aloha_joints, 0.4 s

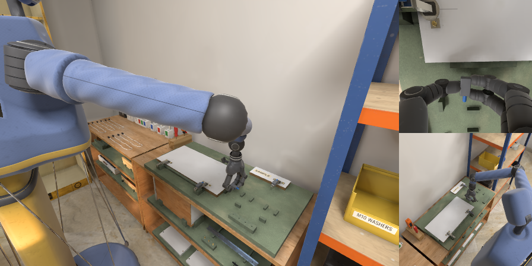R joints 75 52 -101 91 -67 -11 121, 747 -412 61, 1 -1 -100, 99 13 1, 13, tips 0 -19 157, 15 17 159, -15 17 159. Torso joints 851. Base. Camera 133 -1008 751, 51 76 -40, 83 -56 -1
[1.308, 0.900, -1.760, 1.581, -1.169, -0.188, 2.103, 0.09, 0.000, -0.019, 0.157, 0.015, 0.017, 0.159, -0.015, 0.017, 0.159, 0.851, 0.000, 0.000, 0.000]

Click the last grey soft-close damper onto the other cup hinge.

[1.356, 0.968, -1.787, 1.898, -1.104, -0.471, 2.056, 0.00, 0.000, 0.003, 0.143, 0.015, -0.003, 0.149, -0.015, -0.001, 0.149, 0.850, 0.000, 0.000, 0.000]
